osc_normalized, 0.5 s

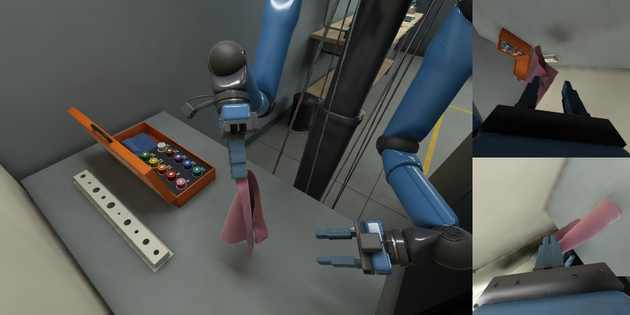R 527 -14 374, 48 55 -68, -45 -52 -73, 2. L 458 182 210, 39 -79 -48, 82 53 -21, 45. Base. Camera 774 164 701, -58 -44 -69, -63 77 4

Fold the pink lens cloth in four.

[-0.041, 0.010, 0.003, -0.001, -0.001, -0.415, 1.00, 0.120, -0.080, 0.029, -0.078, 0.110, 0.072, 0.10, 0.000, 0.000, 0.000]
